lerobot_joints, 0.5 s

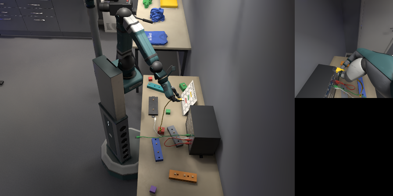R joints 88 -5 135 2 66, 116 -473 452, 57 -41 -72, -70 -69 -16, 1, tips 15 35 123, 16 57 125, 7 45 63. Torso joints 836. Base. Camera -615 -1062 1423, 44 53 -73, 78 -62 2
{"j1.pos": 87.7, "j2.pos": -5.2, "j3.pos": 135.3, "j4.pos": 2.0, "j5.pos": 66.1, "grip.pos": 1, "thumb_x.pos": 15.5, "thumb_y.pos": 35.3, "thumb_z.pos": 123.4, "index_x.pos": 15.9, "index_y.pos": 57.5, "index_z.pos": 124.8, "middle_x.pos": 6.8, "middle_y.pos": 44.6, "middle_z.pos": 62.9, "t1.pos": 835.5, "forward.pos": 0.0, "left.pos": 0.0, "turn_left.pos": 0.0}

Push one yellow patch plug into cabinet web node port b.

{"j1.pos": 98.0, "j2.pos": -7.4, "j3.pos": 135.7, "j4.pos": 5.0, "j5.pos": 47.9, "grip.pos": 0, "thumb_x.pos": 19.0, "thumb_y.pos": 63.2, "thumb_z.pos": 110.4, "index_x.pos": 21.9, "index_y.pos": 28.5, "index_z.pos": 109.8, "middle_x.pos": 6.8, "middle_y.pos": 44.6, "middle_z.pos": 62.8, "t1.pos": 835.5, "forward.pos": 0.0, "left.pos": 0.0, "turn_left.pos": 0.0}
